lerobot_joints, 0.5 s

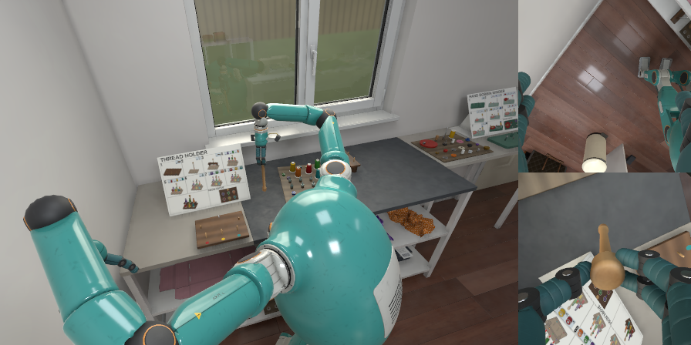R joints 110 87 -64 110 112 -102 -64, 430 -281 272, -1 2 -100, -45 89 2, 19, tips 0 -18 144, 12 18 146, -12 18 146. L joints 68 129 -29 101 -55 106 -79, 315 484 359, 0 0 -100, 0 -100 0, 126, tips 0 75 145, 12 -74 147, -12 -74 147. Torso joints 429. Base. Camera -195 528 892, 52 -65 -56, -80 -60 -6
{"right_j1.pos": 110.4, "right_j2.pos": 86.8, "right_j3.pos": -64.0, "right_j4.pos": 110.3, "right_j5.pos": 112.4, "right_j6.pos": -102.1, "right_j7.pos": -64.3, "right_grip.pos": 15, "right_thumb_x.pos": 0.0, "right_thumb_y.pos": -17.8, "right_thumb_z.pos": 144.2, "right_index_x.pos": 11.5, "right_index_y.pos": 17.8, "right_index_z.pos": 145.8, "right_middle_x.pos": -11.5, "right_middle_y.pos": 18.1, "right_middle_z.pos": 145.8, "left_j1.pos": 68.2, "left_j2.pos": 128.7, "left_j3.pos": -29.2, "left_j4.pos": 100.8, "left_j5.pos": -54.6, "left_j6.pos": 105.6, "left_j7.pos": -79.4, "left_grip.pos": 100, "left_thumb_x.pos": 0.0, "left_thumb_y.pos": 75.1, "left_thumb_z.pos": 145.5, "left_index_x.pos": 11.5, "left_index_y.pos": -74.1, "left_index_z.pos": 146.5, "left_middle_x.pos": -11.5, "left_middle_y.pos": -74.1, "left_middle_z.pos": 146.5, "t1.pos": 429.2, "forward.pos": 0.0, "left.pos": 0.0, "turn_left.pos": 0.0}

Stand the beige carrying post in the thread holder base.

{"right_j1.pos": 114.9, "right_j2.pos": 60.4, "right_j3.pos": -65.2, "right_j4.pos": 92.4, "right_j5.pos": 106.3, "right_j6.pos": -104.0, "right_j7.pos": -86.1, "right_grip.pos": 3, "right_thumb_x.pos": 0.0, "right_thumb_y.pos": 16.0, "right_thumb_z.pos": 124.6, "right_index_x.pos": 11.5, "right_index_y.pos": -9.5, "right_index_z.pos": 132.5, "right_middle_x.pos": -11.5, "right_middle_y.pos": -9.3, "right_middle_z.pos": 132.4, "left_j1.pos": 68.3, "left_j2.pos": 128.8, "left_j3.pos": -29.3, "left_j4.pos": 100.7, "left_j5.pos": -54.5, "left_j6.pos": 105.6, "left_j7.pos": -79.5, "left_grip.pos": 100, "left_thumb_x.pos": 0.0, "left_thumb_y.pos": 75.1, "left_thumb_z.pos": 145.5, "left_index_x.pos": 11.5, "left_index_y.pos": -74.1, "left_index_z.pos": 146.5, "left_middle_x.pos": -11.5, "left_middle_y.pos": -74.1, "left_middle_z.pos": 146.5, "t1.pos": 429.0, "forward.pos": -0.1, "left.pos": -0.1, "turn_left.pos": 0.0}
